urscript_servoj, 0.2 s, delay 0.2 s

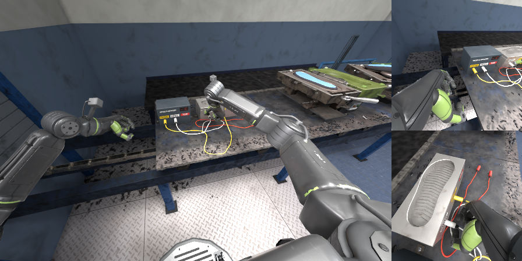R joints 74 33 -64 73 -133 95 -41, 652 -256 50, 47 33 -82, -6 -91 -41, 12, tips 16 28 106, 17 65 108, 6 43 67, -10 41 58, -22 40 53. L joints 56 41 -42 99 67 -66 56, 562 121 99, -5 -63 -77, -100 1 6, 24, tips 17 -19 107, 17 -71 108, 7 -44 75, -10 -40 66, -21 -39 59. Torso joints 257. Base. Camera 102 -20 473, 72 -20 -67, -27 -96 0
servoj([1.2993, 0.5712, -1.1167, 1.2768, -2.3221, 1.6536, -0.7100]) # right
rq_move(224) # right
set_thumb([0.016, 0.028, 0.106]) # right
set_index([0.017, 0.065, 0.108]) # right
set_middle([0.006, 0.043, 0.067]) # right
set_ring([-0.010, 0.041, 0.058]) # right
set_little([-0.022, 0.040, 0.053]) # right
servoj([0.9774, 0.7212, -0.7341, 1.7279, 1.1674, -1.1548, 0.9741]) # left
rq_move(192) # left
set_thumb([0.017, -0.019, 0.107]) # left
set_index([0.017, -0.071, 0.108]) # left
set_middle([0.007, -0.044, 0.075]) # left
set_ring([-0.010, -0.040, 0.066]) # left
set_little([-0.021, -0.039, 0.059]) # left
set_torso([0.257])
set_base([0.000, 0.000, 0.0000])

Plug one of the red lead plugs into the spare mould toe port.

servoj([1.2412, 0.7367, -1.0677, 1.5783, -2.2971, 1.5346, -0.9160]) # right
rq_move(230) # right
set_thumb([0.017, 0.029, 0.106]) # right
set_index([0.018, 0.065, 0.108]) # right
set_middle([0.006, 0.043, 0.074]) # right
set_ring([-0.010, 0.040, 0.063]) # right
set_little([-0.021, 0.040, 0.059]) # right
servoj([1.0488, 0.5249, -0.8304, 1.6714, 0.9996, -1.1814, 1.0739]) # left
rq_move(221) # left
set_thumb([0.016, -0.025, 0.106]) # left
set_index([0.018, -0.064, 0.106]) # left
set_middle([0.006, -0.044, 0.075]) # left
set_ring([-0.010, -0.041, 0.066]) # left
set_base([0.000, 0.000, -0.0005])
